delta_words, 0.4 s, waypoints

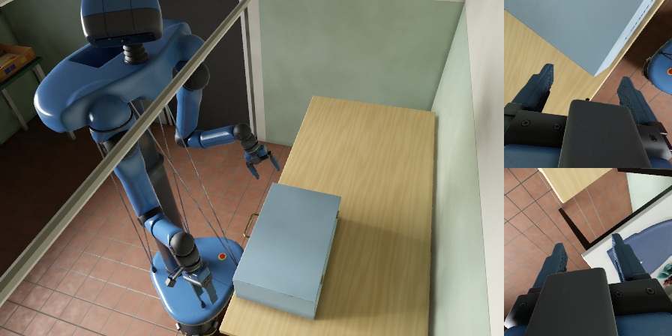R -238 1234 644, 23 92 -32, 76 -38 -53, 66. L -13 1229 1220, 42 88 -20, -90 43 -1, 94. Base. Camera 1469, -5 70 71, 100 7 0

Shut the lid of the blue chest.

R right 0 L down 1 near 1 tipaway 0 B500500500
